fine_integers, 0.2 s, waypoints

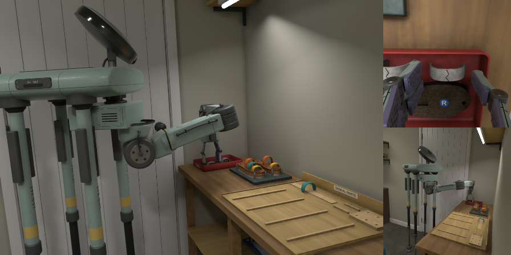R 437 509 856, 3 -5 -100, -87 -49 0, 67. Base. Camera 590 -1091 1259, -15 98 -15, 99 14 -6
43734,50893,85610,26858,-15743,711,6689,0,0,0

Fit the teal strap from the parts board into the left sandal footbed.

44986,49768,90231,27377,-16040,-803,6687,5,4,2
